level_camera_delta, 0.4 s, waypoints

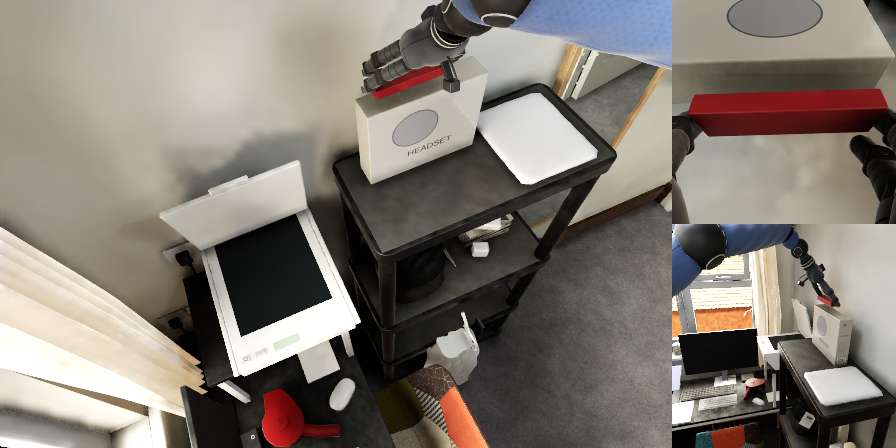R 79 563 689, -24 80 55, -95 -6 -32, 139, tips 0 -82 177, 15 85 178, -15 74 181. Camera 1080, -9 84 53, 99 10 0

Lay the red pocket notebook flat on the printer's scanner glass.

R500493499500500500485t500508502i500487503m500500500
